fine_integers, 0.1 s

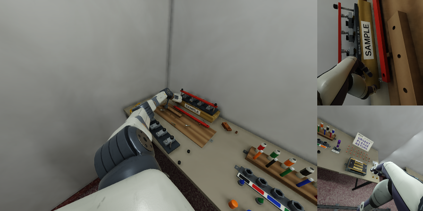R 337 -498 433, 0 0 -100, 100 0 0, 96, tips 15 -12 123, 21 106 124, 4 106 125, -13 107 122, -28 104 102. L 570 771 43, 36 56 -75, -84 54 0, 12, tips 15 -27 125, 15 -66 125, 6 -44 74, -10 -40 66, -21 -39 59. Base. Head 67 36. Camera 84 80 609, 32 74 -59, 92 -40 0
33724,-49800,43343,-22207,-22218,-8,9600,1493,-1203,12306,2112,10564,12424,394,10633,12532,-1256,10668,12163,-2815,10436,10223,57048,77051,4272,-11844,21606,4513,1240,1473,-2740,12464,1543,-6585,12546,618,-4375,7439,-962,-4023,6563,-2098,-3877,5928,0,0,0,11641,6304

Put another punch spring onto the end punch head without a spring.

33706,-49804,43343,-22208,-22219,-8,9600,1492,-1200,12307,2112,10562,12425,393,10631,12533,-1256,10666,12164,-2815,10434,10224,57121,77262,2808,-11852,21600,4509,1247,1487,-2736,12462,1528,-6615,12546,574,-4390,7350,-967,-4031,6517,-2071,-3879,5928,4,-2,2,11631,6304
